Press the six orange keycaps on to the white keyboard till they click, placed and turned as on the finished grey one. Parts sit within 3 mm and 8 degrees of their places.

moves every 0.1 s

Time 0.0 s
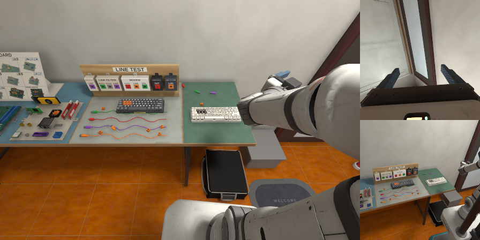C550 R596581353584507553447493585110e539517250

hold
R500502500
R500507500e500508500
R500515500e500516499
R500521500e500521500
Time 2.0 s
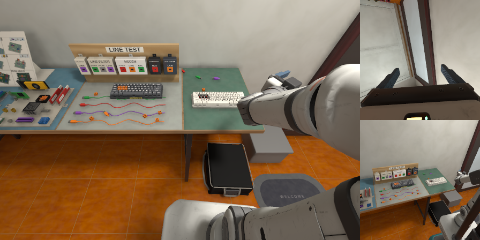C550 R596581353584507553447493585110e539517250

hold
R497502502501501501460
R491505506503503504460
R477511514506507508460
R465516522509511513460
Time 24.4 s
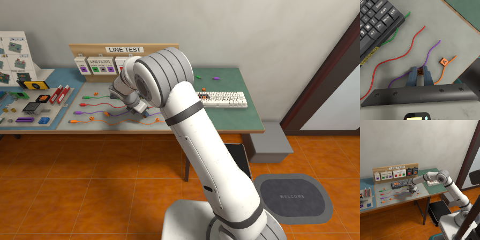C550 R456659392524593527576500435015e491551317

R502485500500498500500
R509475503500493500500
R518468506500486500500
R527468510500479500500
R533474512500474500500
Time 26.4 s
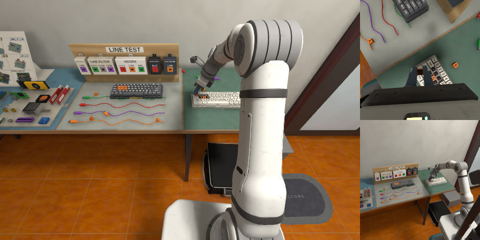C550 R522642415467593515540500592015e541541325

R535509510500472500500
R529515508500476499500
R522517506500482499500
R514513504500489500500
R506507502500495500500
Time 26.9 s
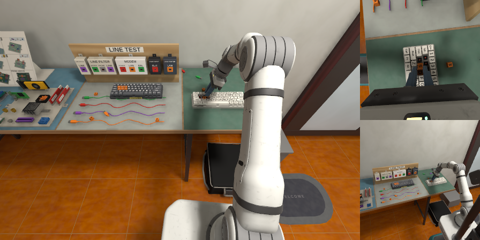C550 R536649418464593500501500600015e548552335

R502502500
hold
hold
hold
hold
R500501500
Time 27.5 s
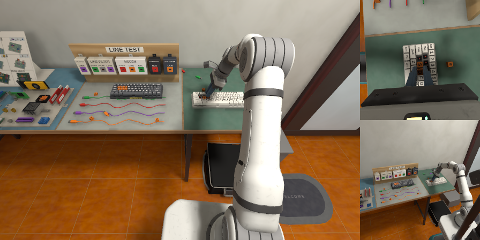C550 R537650419464593500500500600015e548552336

R500503500
R500505500
R500506500
R500506500
R500504500
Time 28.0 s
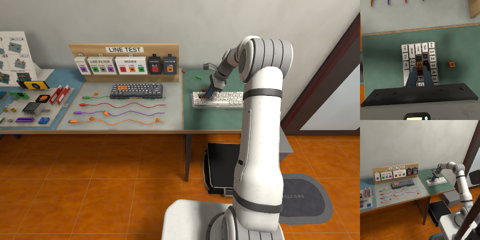C550 R537653419464593500500500600015e548553336

R500502500
hold
hold
R500500499
hold
R500500500500500500505
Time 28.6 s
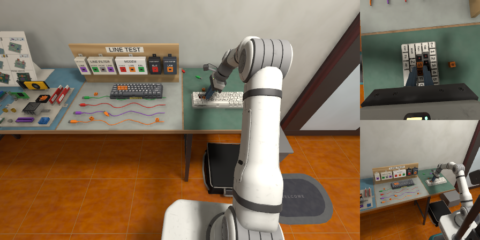C550 R537653419464593500500500600015e548553337

hold
hold
hold
hold
R500498500
R500496500
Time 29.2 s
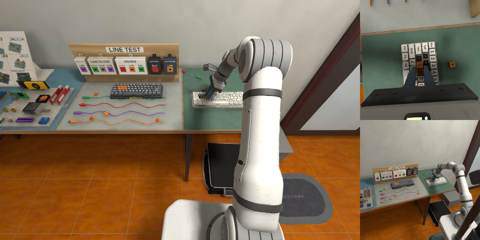C550 R537653419464593500500500600020e548553337

hold
hold
hold
R500500499500500500480
hold
R500499500
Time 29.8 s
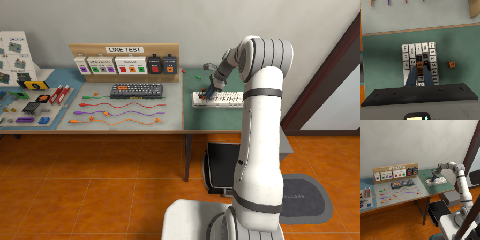C550 R537652419464593500500500600012e548553336

hold
hold
hold
hold
R501499500
R502500500
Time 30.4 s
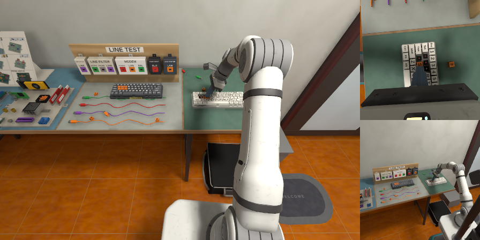C550 R537652419464593500500500600000e548553336

R501502500
R500504500
R499506500
R499508500
R499509500
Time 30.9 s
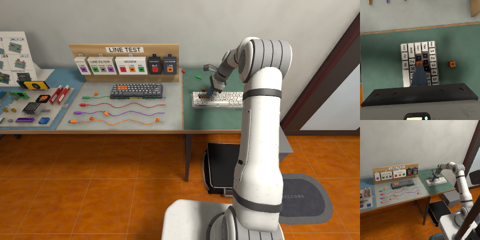C550 R537654419464593500500500600000e549554337

R499512499
R498514499
R497514500
hold
hold
R497509500
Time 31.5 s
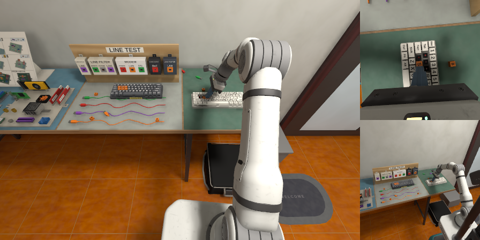C550 R537654420464593501500499600000e548554338

R497502499
R496489499
R495477498500502500500
R490474495501507500500
R482482491500511500527
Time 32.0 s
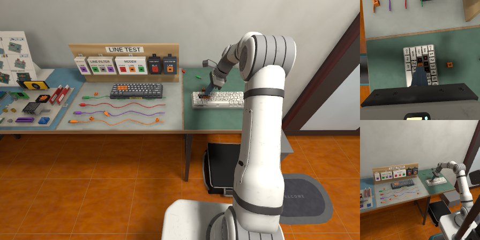C550 R534647418464593502505500600000e547549333

R472491487500517500500
R466496484500521501500
R464498482500523501500
R464500483500524500500
R464500483500524500500
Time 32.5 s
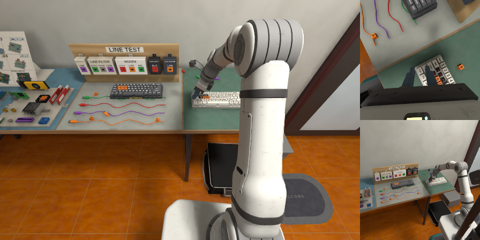C550 R517644410468593515543500590027e538538322

R464500482500523500500
R464500482500523500500
R464500482500523500500
R465499482499524501500
R465499482499524501500
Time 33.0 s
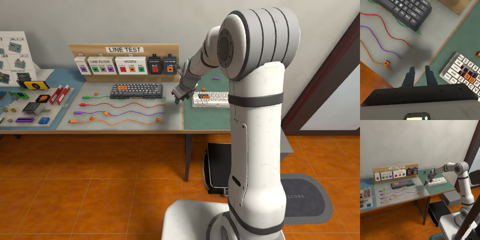C550 R497644400478593528577500563027e527532311

R465500482500524500500
R465501482500524500500
R465504482500524501500
R466507483500523501500
R470512485499520500500
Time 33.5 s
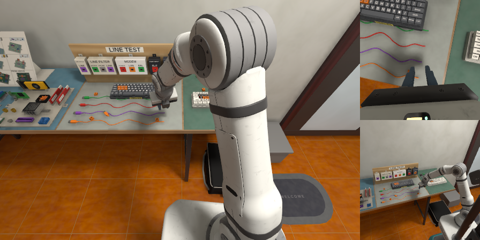C550 R478646390492593535597500525027e516531306

R476515487499517500500
R486513492500511501500
R493507496500505501500
hold
R499500500500501500500
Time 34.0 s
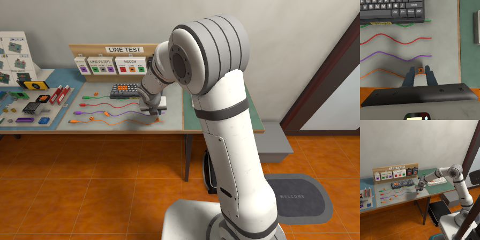C550 R471651386497594535600500507027e510534306

hold
hold
hold
R501504500500499500500
R501509500500498500500
R501516500
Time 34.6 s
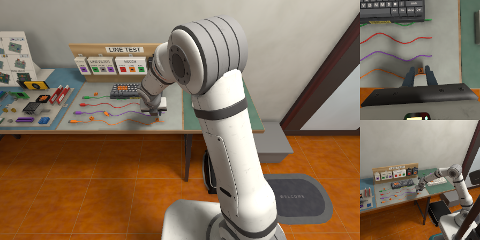C550 R471653386497594535600500508027e509534307

R501519500
R500515500
R500508500
R500503500
R500501500
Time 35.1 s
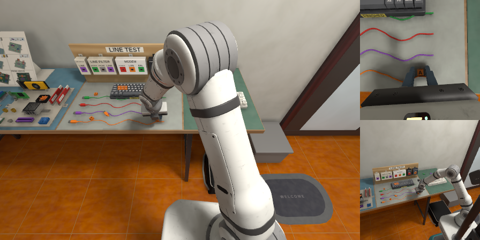C550 R471659386497594535600500508027e507537311

hold
R500500500500500500486
hold
hold
hold
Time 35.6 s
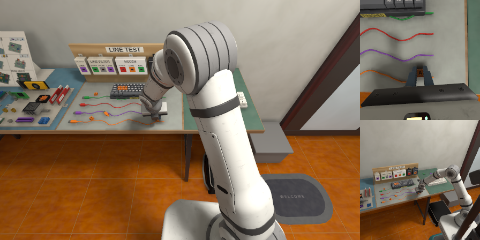C550 R471660386497594535600500508016e507537311

hold
R500499500500500500496
hold
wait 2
R501495500
R503488501
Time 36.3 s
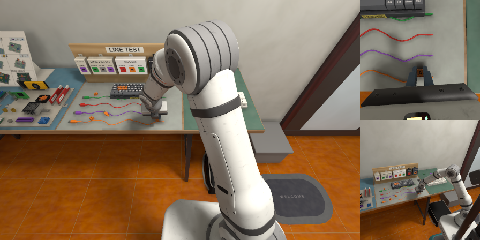C550 R471659386497594535600500509015e508537310

R512478506
R523470513500501500500
R536470522500502500500
R546475528500502500500
R552485531500502500500
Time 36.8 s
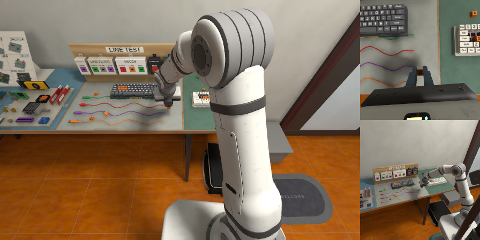C550 R486645395497594535600500507015e518532308

R554492531500503500500
R553498531
R553500532500502499500
R552504531500503499500
R549508529
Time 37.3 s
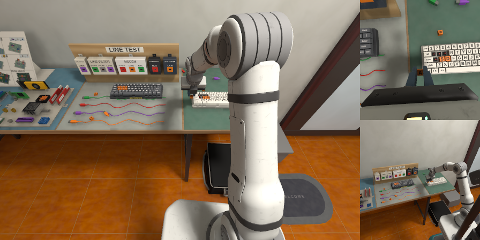C550 R518644414499594535600500502015e529535316

R540512524501502500500
R530514518501502500500
R517511510
R507506504
hold
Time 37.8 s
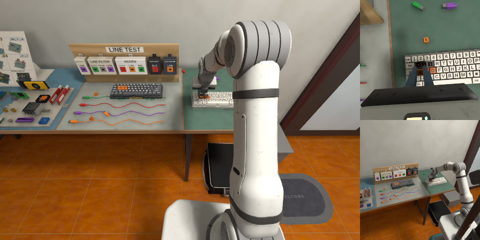C550 R529650421500594535600500500015e535540324

R500500500
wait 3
R500501500
R499502500
R499504500
R499506500
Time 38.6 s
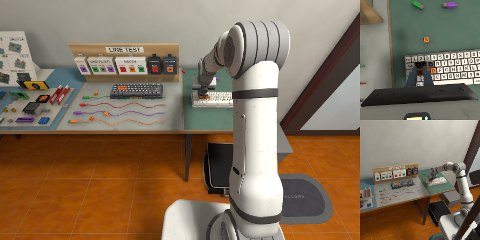C550 R529651421500594535600500500015e535541324

R500506500
R500505500
hold
R500501500
hold
hold
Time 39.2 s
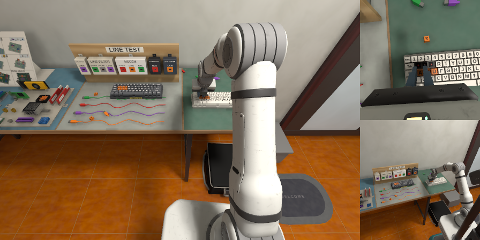C550 R529653421500594535600500500015e535542325

hold
R500500500500500500510
R500500500500500500505
hold
hold
hold
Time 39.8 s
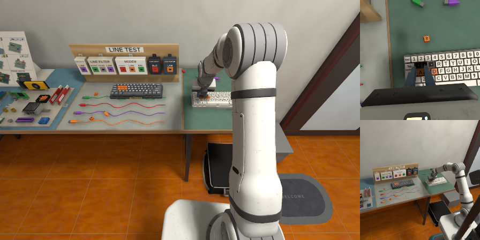C550 R529653421500594535600500500020e535542325

hold
hold
R500498500
R500496500
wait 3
R500500500500500500480
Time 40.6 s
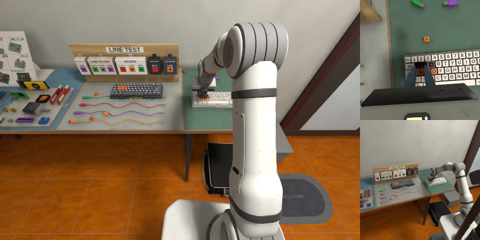C550 R529652421500594535600500500020e535541325

hold
hold
hold
hold
hold
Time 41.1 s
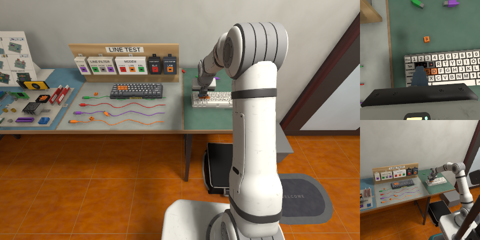C550 R529652421500594535600500500000e535541325

R500499499
R500499498
R501500498
R501502499
R500504500
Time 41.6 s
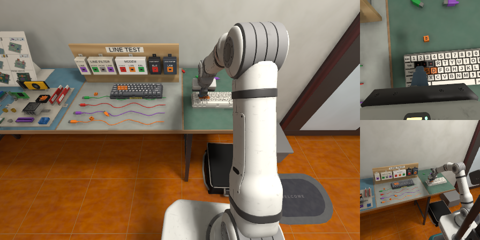C550 R529652420500594535600500500000e535541325

R500506500
R500508500
R500509501
R500512501
R500515502
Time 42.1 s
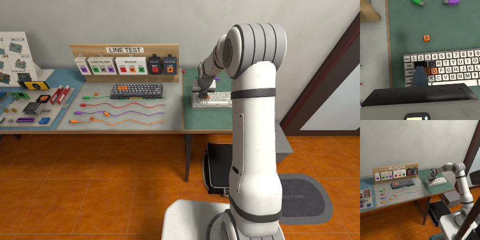C550 R529654421500593536600500500000e535542327

R500516502
hold
hold
R500511502
R500505502
R500495502
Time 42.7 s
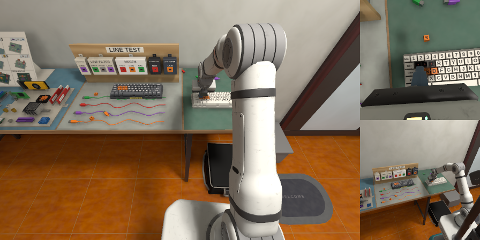C550 R529654421500594535600500500000e535542326

R500484504
R502480510500499500500
R506485518501498500500
R510495533501498500500
R512501543501497500527
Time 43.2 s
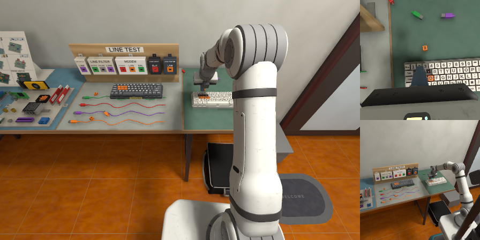C550 R531647429499593536600500502000e536544328

R512508543501496500500
R511510536501497500500
R507507523
R503504512501499500500
R501501504
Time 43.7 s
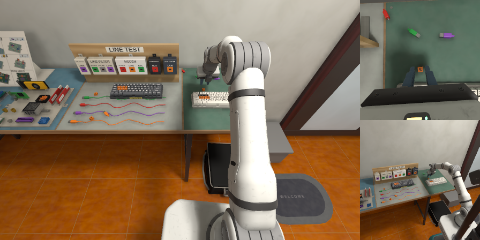C550 R536651445497593536600500507027e539556339

hold
R500500500
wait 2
R499504500
R499509500500499500500
R499516500
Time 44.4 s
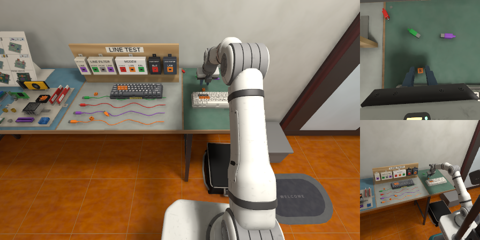C550 R536653446497593537600500508027e539557340

R500518501501499500500
R500514500
R500508500
R500504499
hold
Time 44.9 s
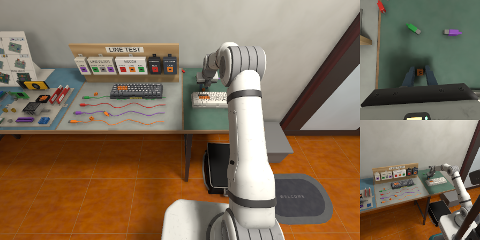C550 R536660446497593537600500508027e539560342

hold
R500499500500500500486
hold
hold
hold
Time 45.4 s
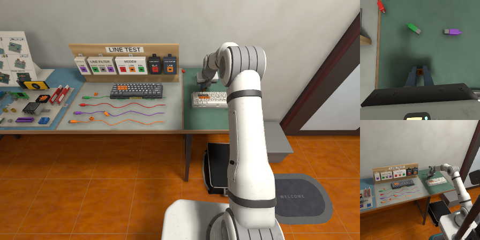C550 R536660446497593537600500508015e539560342

hold
R500499500500500500497
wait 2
R500500500
R500499500
R500494499
R500487499500502500500
R500478496500509500500
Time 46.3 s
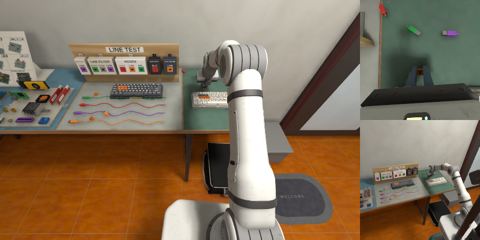C550 R536656446498593537600500505015e538558341

R500471493500516500500
R500473489500525500500
R500481486500532500500
R500490484499535500500
R500496483500536500500
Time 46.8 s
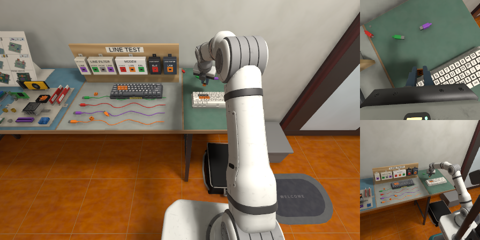C550 R536645440515593534592500460015e534551335

R500499483500537500500
R499500483500537500500
R499500483500537500500
R498501483500536500500
R498502483500535500500
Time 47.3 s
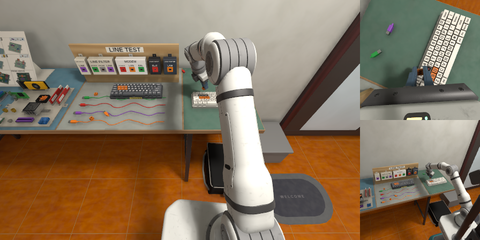C550 R535645429535593515539500408015e528553336

R499503483500534500500
R499507486500528500500
R498510490500521501500
R499508494500512500500
R500505497500505500500
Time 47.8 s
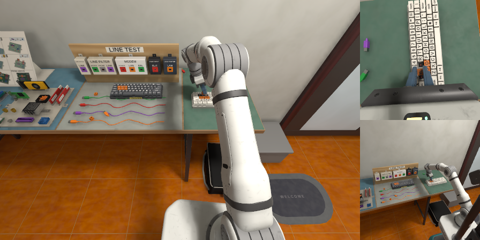C550 R534649424538593500501500400015e526557339

hold
hold
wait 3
R500501499
R500503499
R500505500
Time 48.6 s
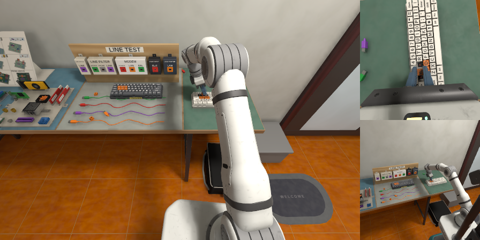C550 R534650423537593500500500400015e526557339

R500506500
R500505500
R500504500
R500503500
hold
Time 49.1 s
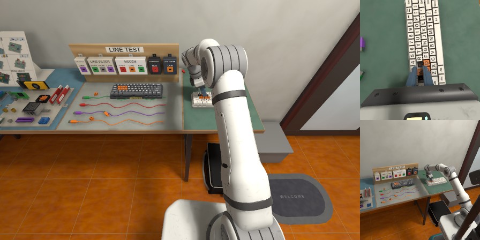C550 R534653423537593500500500400015e526558340

hold
R500500500
hold
R500500500500501500505
hold
R500500500500500500500
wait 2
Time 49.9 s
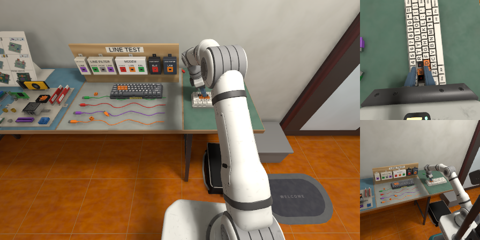C550 R534653424537593500500500400020e526559340

R500498500
R500496500
hold
hold
hold
R500499499500500500480
